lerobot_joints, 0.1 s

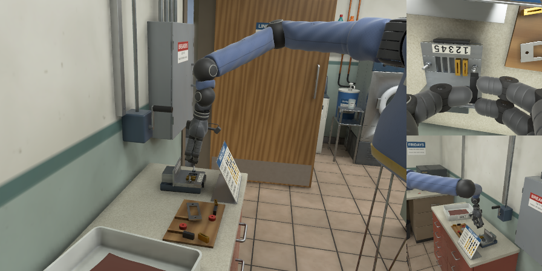R joints 97 66 -114 110 -70 -14 52, 688 -498 157, 15 -9 -98, 16 98 -7, 4, tips 0 -14 159, 15 12 160, -15 12 161. Torso joints 907. Camera 676 745 650, -2 -95 -30, -100 1 3
{"j1.pos": 96.6, "j2.pos": 65.7, "j3.pos": -114.1, "j4.pos": 110.4, "j5.pos": -69.5, "j6.pos": -13.7, "j7.pos": 52.1, "grip.pos": 2, "thumb_x.pos": 0.0, "thumb_y.pos": -14.3, "thumb_z.pos": 159.0, "index_x.pos": 15.2, "index_y.pos": 11.9, "index_z.pos": 160.4, "middle_x.pos": -15.2, "middle_y.pos": 11.7, "middle_z.pos": 160.9, "t1.pos": 907.0}

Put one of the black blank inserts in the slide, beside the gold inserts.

{"j1.pos": 94.5, "j2.pos": 66.0, "j3.pos": -115.1, "j4.pos": 104.0, "j5.pos": -69.3, "j6.pos": -9.4, "j7.pos": 45.1, "grip.pos": 0, "thumb_x.pos": 0.0, "thumb_y.pos": -7.7, "thumb_z.pos": 155.2, "index_x.pos": 15.2, "index_y.pos": 7.2, "index_z.pos": 158.1, "middle_x.pos": -15.2, "middle_y.pos": 5.5, "middle_z.pos": 157.5, "t1.pos": 908.2}
